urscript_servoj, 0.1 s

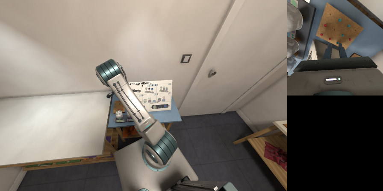R joints -18 51 -16 96 14 37 73, 590 51 79, -3 -7 -100, 97 23 -5, 22. Torso joints 587. Camera -6 116 816, 59 -29 -75, -44 -90 0
servoj([-0.3200, 0.8952, -0.2747, 1.6805, 0.2507, 0.6437, 1.2773])
rq_move(203)
set_torso([0.587])

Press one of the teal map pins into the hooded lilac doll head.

servoj([-0.3252, 0.9396, -0.2923, 1.6394, 0.2712, 0.6473, 1.3303])
